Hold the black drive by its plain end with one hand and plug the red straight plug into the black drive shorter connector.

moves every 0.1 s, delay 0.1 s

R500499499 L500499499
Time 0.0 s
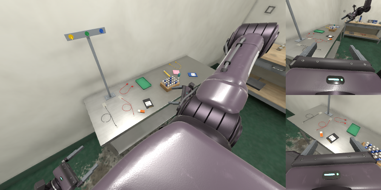C549 R549641366422550539531477592110e581537329 L436647275562510578578502437110e399590158 E452549

B501497496
B504490485
B508481470
L502500502 B511472455
B513464444
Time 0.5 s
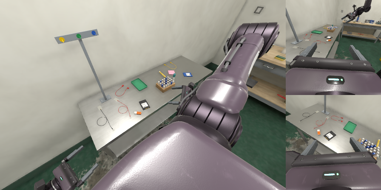C549 R549641367422550539531477592110e580537331 L436647276562509578578502437110e400590157 E452549

B514458436
B515455431
B516454429
B515456431
B514460437
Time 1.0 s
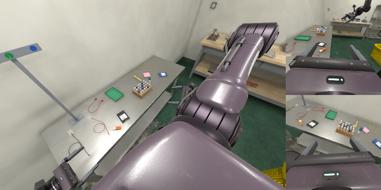C549 R549642366422550538531477592110e578537328 L436647275562510578578502437110e400589152 E452549

B512465446
B510472457
B507482471
B504492486
R498497496 B504496491
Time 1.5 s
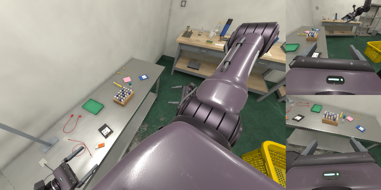C549 R548642365422550538531477592110e579537327 L436647274562510578578502437110e398589155 E452549

B509493484
B517486469
B524479454
B530473442
B534469434
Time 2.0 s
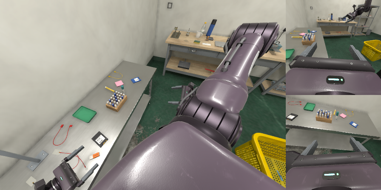C549 R549641367422550539531477592110e580537330 L436647276562510578578502437110e401590155 E452549

B536467430
B536467430
B535469432
B531472438
B526476448
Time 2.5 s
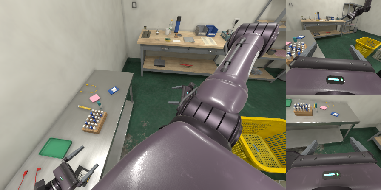C549 R549642365422550538531477592110e579537328 L436647275562510578578502437110e401589153 E452549

B520482460
B513489475
B506496490
hold
hold
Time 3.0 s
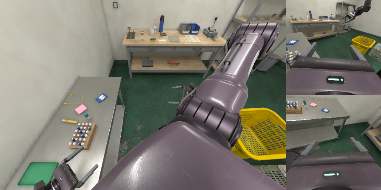C549 R549642364422550538531477592110e581537327 L436647274562510578578502437110e399589156 E452549

hold
hold
hold
hold
hold
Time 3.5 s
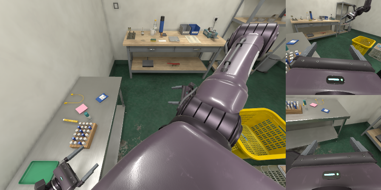C549 R549642366422550538531477592110e581537329 L436647275562510578578502437110e399590158 E452549

hold
hold
E502500
E515501
E540503
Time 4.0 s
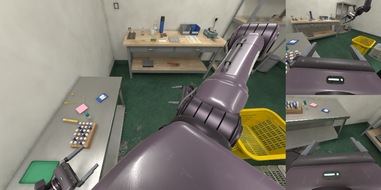C549 R550641366423550539532477592110e582537329 L436647275563510577578502437110e399589159 E452549

E572506
E604509
E629511
E645512
E650512
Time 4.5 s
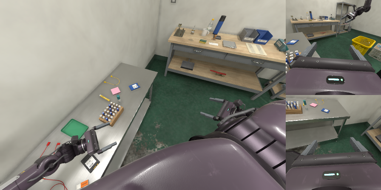C551 R599641336444550566565477573110e614536289 L459647297588510547547502412110e379589204 E475551

E645511
E629510
E604508
E571506
hold
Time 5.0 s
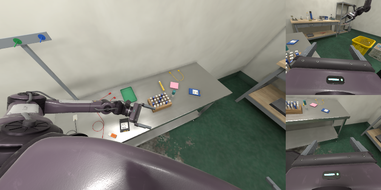C554 R644640241504550587597477509110e624535196 L515646307596510474474502403110e394588294 E518554

hold
hold
hold
hold
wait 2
L492502507499497503460
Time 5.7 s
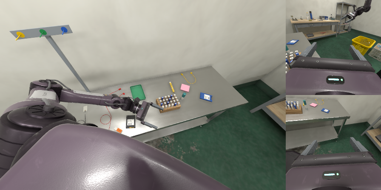C555 R644639222515550585597477496110e618535180 L526645305592510462461502408110e403587308 E526555

L484504517499494506460
L473508529498489509460
L464512539497485513500
L460513543497484515460
L459513544497484515460
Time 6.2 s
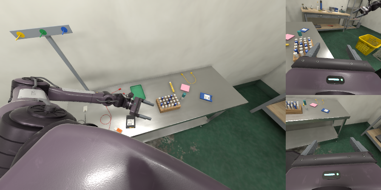C555 R644639222515550585597477496110e618535180 L515649317594522476476495403089e397581305 E526555

L458513545497483515460
L458513545497483516472
L457513545496483516500
L457513544496483516500
L457513543497483516500
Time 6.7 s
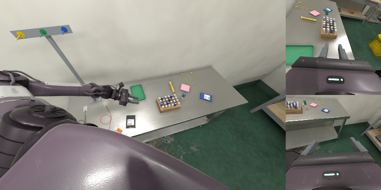C555 R644639222515550585597477496110e618535180 L490657344586552505514486402032e390570300 E526555

L456513544497483516500
L456513544497483515500
L456512543497483515500
L456512542497484516500
L456512542497484516500
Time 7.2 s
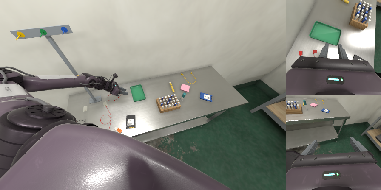C555 R644639222515550585597477496110e618535180 L469664366565573524545488412032e389566300 E526555

L457513541497484515500
L460515538497485514500
L471520529498489510500
L483526520499494506500e518516516
L492531514
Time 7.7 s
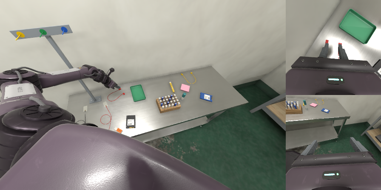C555 R644639221515550585597477496110e618535180 L447674388535588533570499428032e395573306 E526555

L498530512
L499525507
L499516504
L499508501
hold
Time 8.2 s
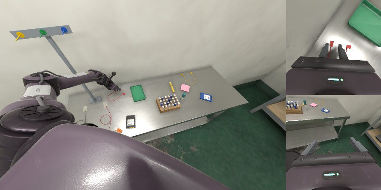C555 R644639221515550585597477496110e618535180 L446687393534588533570500429032e403581311 E526555

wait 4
L499498499
hold
hold
hold
L500500500500499500500
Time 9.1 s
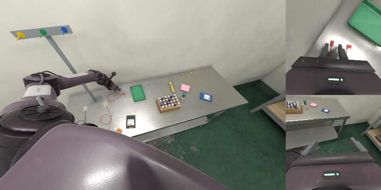C555 R644639221515550585597477496110e618535180 L446687393534588533570500429032e404582311 E526555

L500501502
L501502504500498501500
L501502505500498501500
L500502504500498500500
L500503502
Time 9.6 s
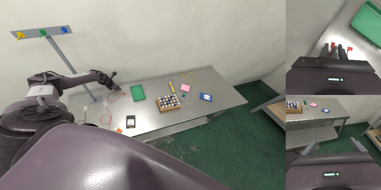C555 R644640221515550585597477496110e618535180 L446688395532588534572500431032e405583312 E526555

L499503501500499500500
L499503500
L500504499
L500504499
L499503499
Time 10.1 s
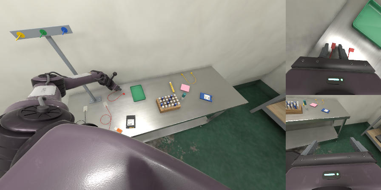C555 R644639221515550585597477496110e618535180 L446690396532588534573500432032e407584313 E526555

L499503499
L499504499
L499504499
L500504499
L500504499
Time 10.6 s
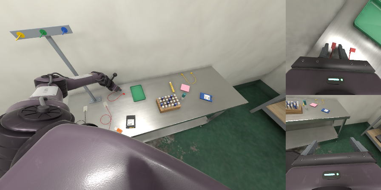C555 R644639221515550585597477496110e618535180 L446692396532588534573500432032e408586313 E526555

L500499499
hold
hold
hold
hold
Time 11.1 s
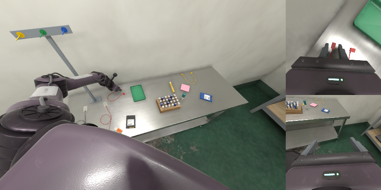C555 R644640221515550585597477496110e618535180 L446693396532588534573500432032e408586313 E526555

hold
L499499500500500500468
hold
hold
L500500499
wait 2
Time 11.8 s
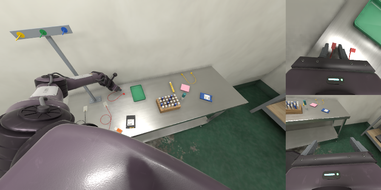C555 R644639221515550585597477496110e618535180 L446692396532589534573500432025e408586313 E526555

hold
hold
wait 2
L500493498
L501486495
L505474488
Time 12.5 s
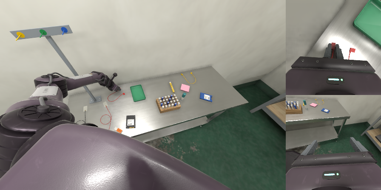C555 R644640221515550585597477496110e618535180 L446692396531589534573500432013e408585313 E526555

L509464479500501500500
L513457471
L516455467500502499500
L518453467
L519452468
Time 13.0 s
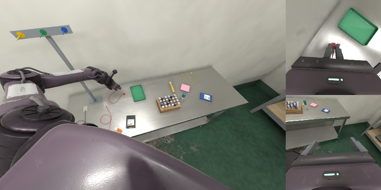C555 R644639221515550585597477496110e618535180 L452672384532588534572501431013e394572306 E526555

L520451469499501500500
L521450471
L521449472
L521450471
L521450471
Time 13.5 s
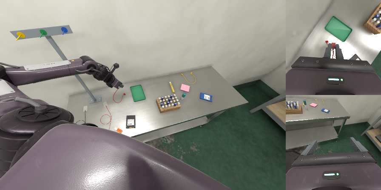C555 R644640221515550585597477496110e618535180 L462648369532588534572500430013e387559298 E526555

L521450473
L525451478
L530453484
L536455491
L539457496e533514543
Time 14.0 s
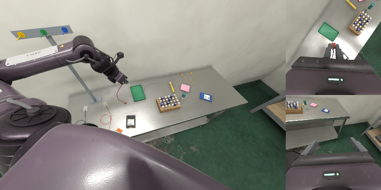C555 R644640222515550585597477496110e618535181 L476619354532588534571500430013e387557299 E526555

L538465499e534502541
L536473500e533488535
Re500500500 L537480502e534480530
L544487506e541478530
L546493509e543479527
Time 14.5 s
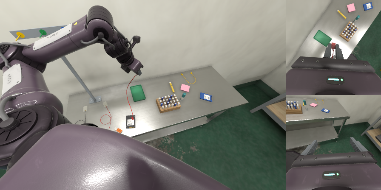C555 R644639221515550585597477496110e618535180 L495603353532589533571500430013e405556318 E526555

L537497508e533482518
L523498505e519487509
L508498502
hold
hold
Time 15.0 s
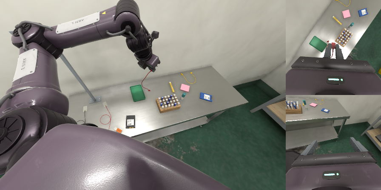C555 R644640221515550585597477496110e617535180 L514600357532589533572500430013e419547327 E526555

hold
hold
hold
hold
hold
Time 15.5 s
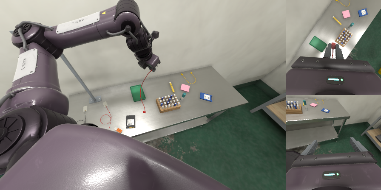C555 R644639221515550585597477496110e618535180 L514600357532589533572500430013e419548327 E526555

hold
hold
hold
hold
hold
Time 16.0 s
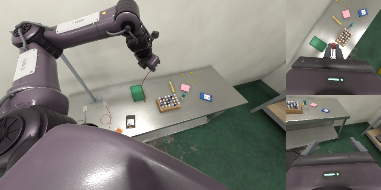C555 R644639221515550585597477496110e618535180 L514600357532589533571500430013e419548327 E526555

hold
hold
hold
B500500501
B499499507
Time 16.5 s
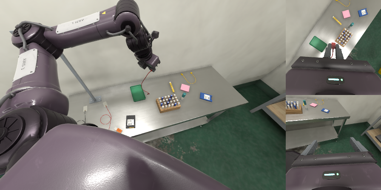C555 R644639221515550585597477496110e618535180 L514600357532589533571500430013e419548327 E526555

B498498518
B496496530
B495495540
B494494549
B493493558
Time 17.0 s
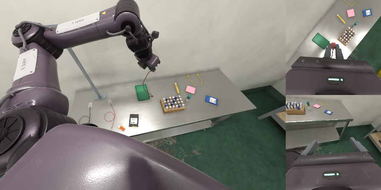C555 R644639221515550585597477496110e618535180 L514600357532589533572500430013e419548327 E526555

B493492565
B492491570
B491490574
B491490577
B491490578
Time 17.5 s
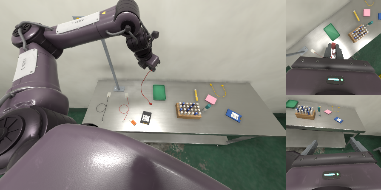C555 R644639221515550585597477496110e619535183 L514600357532589533571500430013e416548323 E526555

B491490577
B492491574
B492491570
B493492564
B493493557
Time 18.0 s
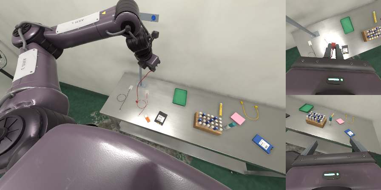C555 R644639221515550585597477496110e618535180 L514600357533589533571500430013e419548327 E526555

B494494548
B495495539
B497496528
B498498517
hold
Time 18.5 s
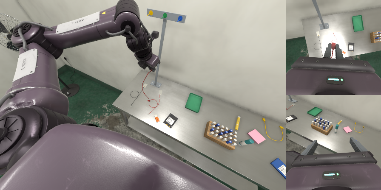C555 R644639221515550585597477496110e618535180 L514600357533589533571500430013e419548327 E526555

hold
hold
hold
hold
hold
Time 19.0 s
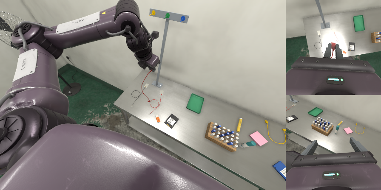C555 R644639221515550585597477496110e618535180 L514600357532589533571500430013e419548327 E526555

hold
hold
hold
hold
hold
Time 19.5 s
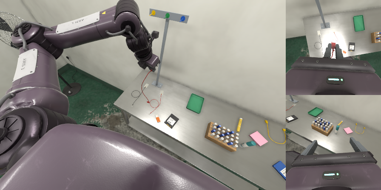C555 R644639221515550585597477496110e618535180 L514600357532589533571500430013e419548327 E526555

hold
hold
hold
hold
hold
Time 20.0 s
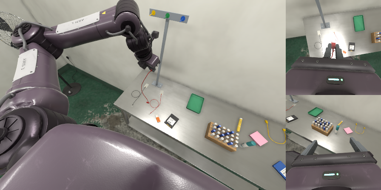C555 R644639221515550585597477496110e618535180 L514600357532589533571500430013e419548327 E526555

hold
hold
hold
hold
hold
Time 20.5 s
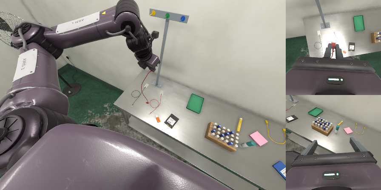C555 R644639221515550585597477496110e618535180 L514600357532589533571500430013e419548327 E526555

hold
hold
hold
hold
hold
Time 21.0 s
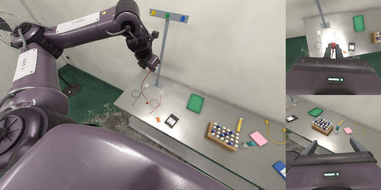C555 R644639221515550585597477496110e618535180 L514600357532589533571500430013e419548327 E526555

R493502507498502501478 L497507499e498499499
R486505517496504503500 L496516499e496499498
R476508529493506505500 L495525499e495504498
R468512539490508506500 L495532496500499499500
R465514543489509507500 L498536491
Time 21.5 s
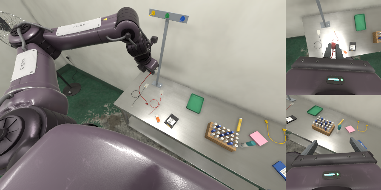C555 R639642229518555581598481491110e617531182 L513606357532589533572500430013e417548326 E526555

R464514543489509508500 L502536487
R464513543489509508500 L507534480
R464514543489509508500 L510532475
R464515542489509508500 L513531471
R464514542489509508500 L514529470
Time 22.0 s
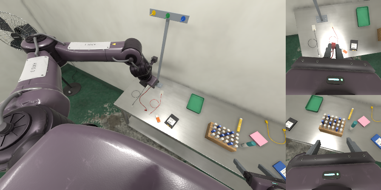C555 R620650253522573565597492477088e617529183 L516626348532588533572500431013e420556327 E526555

R467512538489508507500 L513527472
R471510534490507506500 L512524475
R473510531491508505500 L511523476
R472511531491508506500e498590517 L512523476
R471511533490507506500e497584540 L512524476
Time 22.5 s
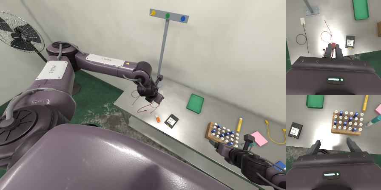C555 R604657273520585549593498464088e621561180 L522640335532588534572500431013e430563331 E526555

R467511537490507507500e494570564 L512525475
R464513540489508507500e488557579 L513528473
R462513541488508507500e483539587 L514529472
R460513541488509507500e483516588 L513530471
R461513541488509507500e481498586 L513530470
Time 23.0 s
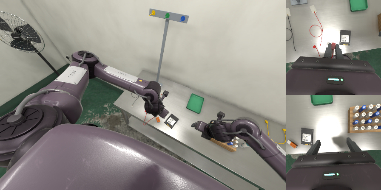C555 R586664296514595528586502449088e616595214 L531656320532589533572500431013e444574331 E526555

R462512542489509507500e476487580 L513531470
R463512541489510507500e471480573 L513531472
R464513540490509507500e465477566 L513531474
R472517532492507506500e466482550 L511530478
R482523521495505504500e471490533 L508529482
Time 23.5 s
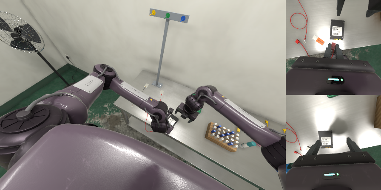C555 R565672318504600505575500434088e602588255 L538673304532588534572500431013e458586327 E526555

R491530510e478501518 L506526486
R497533502 L504522490
R500529498 L502518495
R500521498 L500513498
R499511499 L499506500
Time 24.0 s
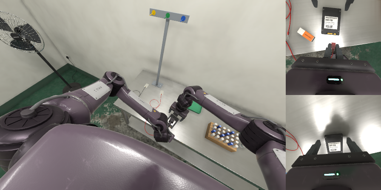C555 R561687325500600500572500431088e591588264 L542687298533588534572500431013e465592323 E526555

hold
hold
hold
R500499499 L500500499
hold
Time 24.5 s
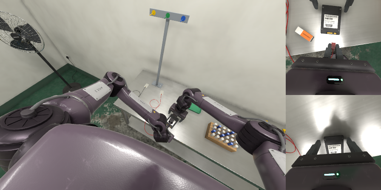C555 R561690325500600500573500431088e591590264 L542689298533588533572500431013e465592323 E526555

R499499498
R499501497
R499502496499500501500
R499503496
R499503498
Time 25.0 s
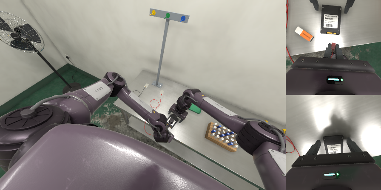C555 R561691324499600500573500431088e591590264 L542689298533588533572500431013e465592322 E526555

R499503499
R500503499
R500503499
R499503499
R499503499
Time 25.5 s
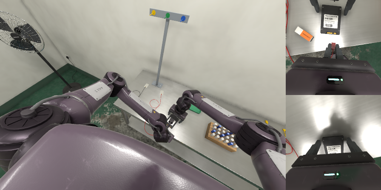C555 R560693324499600499573500431088e590591264 L542689298533588533572500431013e465592322 E526555

R500503499
R500504499
R500499499
hold
hold
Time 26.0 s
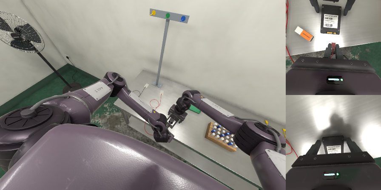C555 R561694324500600500573500431088e590591264 L542689299533588533572500431013e466592323 E526555

hold
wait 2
R499499499500500500460 L501501500
R499499499500500500460 L503502502
R500499499500500500460 L506504504501499500500
R500499499 L508505506
